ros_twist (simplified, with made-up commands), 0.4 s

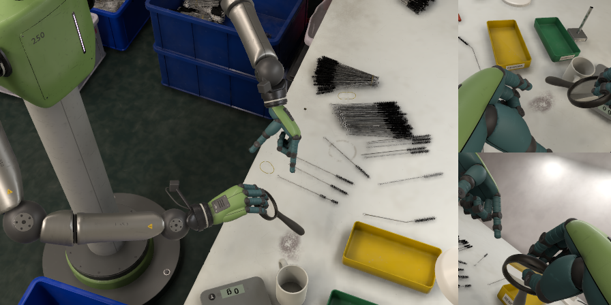R 656 43 914, 39 65 -65, 42 50 76, 7, tips 17 38 122, 22 61 126, 4 60 124, -12 58 122, -28 58 109. L 624 167 923, -3 -70 -72, -97 -14 17, 71, tips 15 12 123, 15 -104 124, 6 -44 73, -10 -41 62, -22 -40 56. Camera 1124 -663 2227, -37 48 -80, 82 57 -4

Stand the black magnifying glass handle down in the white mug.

right_twist: {linear: {x: 0.078, y: -0.090, z: 0.060}, angular: {x: -0.04, y: 0.44, z: -0.55}}
right_gripper: {position: 0.000}
right_thumb: {thumb_x: -0.004, thumb_y: 0.000, thumb_z: 0.002}
right_index: {index_x: 0.000, index_y: 0.000, index_z: 0.000}
right_middle: {middle_x: 0.000, middle_y: 0.000, middle_z: 0.000}
right_ring: {ring_x: 0.000, ring_y: -0.003, ring_z: -0.001}
right_little: {little_x: 0.000, little_y: 0.000, little_z: 0.000}
left_twist: {linear: {x: -0.016, y: 0.027, z: 0.015}, angular: {x: 0.22, y: -0.01, z: -0.01}}
left_gripper: {position: 0.072}
left_thumb: {thumb_x: 0.000, thumb_y: 0.000, thumb_z: 0.000}
left_index: {index_x: 0.000, index_y: 0.000, index_z: 0.000}
left_middle: {middle_x: 0.000, middle_y: 0.000, middle_z: 0.000}
left_ring: {ring_x: 0.000, ring_y: 0.000, ring_z: 0.004}
left_little: {little_x: 0.002, little_y: 0.000, little_z: 0.003}
